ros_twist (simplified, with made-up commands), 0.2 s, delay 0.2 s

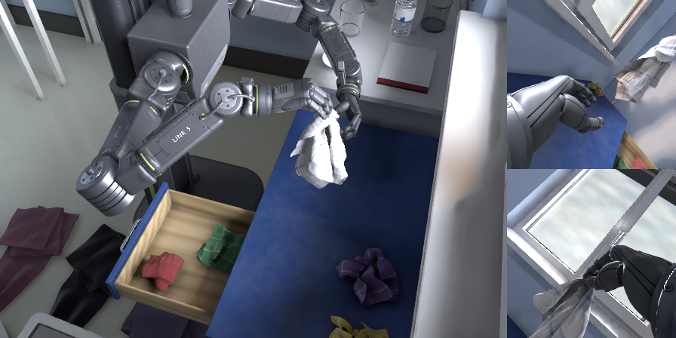R 485 -251 520, 72 27 -64, 61 22 76, 0, tips 11 35 105, 18 43 106, 2 42 107, -11 39 102, -24 40 92. L 485 -62 274, -46 -87 -17, -88 47 0, 29, tips 13 -19 104, 18 -60 105, 3 -60 105, -10 -61 102, -23 -63 92. Base. Camera 606 -992 1217, -23 60 -77, 95 32 -3

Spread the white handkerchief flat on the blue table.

right_twist: {linear: {x: 0.000, y: 0.000, z: 0.000}, angular: {x: 0.00, y: 0.00, z: 0.00}}
right_gripper: {position: 0.000}
right_thumb: {thumb_x: 0.000, thumb_y: 0.000, thumb_z: 0.000}
right_index: {index_x: 0.000, index_y: 0.000, index_z: 0.000}
right_middle: {middle_x: 0.000, middle_y: 0.000, middle_z: 0.000}
right_ring: {ring_x: 0.000, ring_y: 0.000, ring_z: 0.000}
right_little: {little_x: 0.000, little_y: 0.000, little_z: 0.000}
left_twist: {linear: {x: 0.000, y: 0.000, z: 0.000}, angular: {x: 0.00, y: 0.00, z: 0.00}}
left_gripper: {position: 0.029}
left_thumb: {thumb_x: 0.000, thumb_y: 0.000, thumb_z: 0.000}
left_index: {index_x: 0.000, index_y: 0.000, index_z: 0.000}
left_middle: {middle_x: 0.000, middle_y: 0.000, middle_z: 0.000}
left_ring: {ring_x: 0.000, ring_y: 0.000, ring_z: 0.000}
left_little: {little_x: 0.000, little_y: 0.000, little_z: 0.000}
cmd_vel: {linear: {x: 0.000, y: 0.000}, angular: {z: 0.00}}
